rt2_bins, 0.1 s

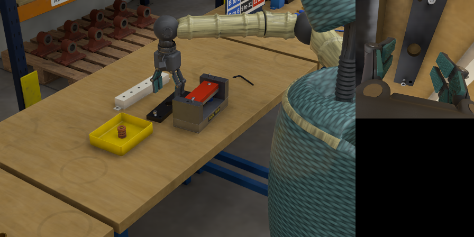R 829 -120 71, 0 0 -100, 94 34 0, 76. Base. Camera -605 1041 1051, 66 -55 -51, -65 -76 -3

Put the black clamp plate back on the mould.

0 128 128 123 128 128 128 82 128 128 128
